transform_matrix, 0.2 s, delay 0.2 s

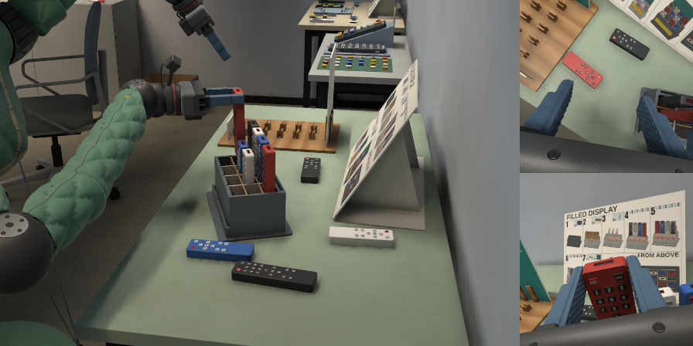R 726 -9 244, 95 31 0, 31 -95 0, 42. L 667 152 305, 52 19 -83, 32 -95 -1, 68. Base. Camera 937 -1290 617, -11 91 -39, 99 12 0
right matrix: 0.004 0.314 0.949 0.726 0.001 -0.949 0.314 -0.009 1.000 -0.001 -0.004 0.244; gripper: 0.042
left matrix: 0.789 0.324 0.522 0.667 0.263 -0.946 0.189 0.152 0.555 -0.012 -0.832 0.305; gripper: 0.068
base: 0.000 0.000 0.000

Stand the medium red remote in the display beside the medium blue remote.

right matrix: 0.004 0.314 0.949 0.726 0.000 -0.949 0.314 -0.008 1.000 -0.001 -0.004 0.229; gripper: 0.032
left matrix: 0.789 0.324 0.522 0.667 0.263 -0.946 0.190 0.152 0.555 -0.013 -0.832 0.305
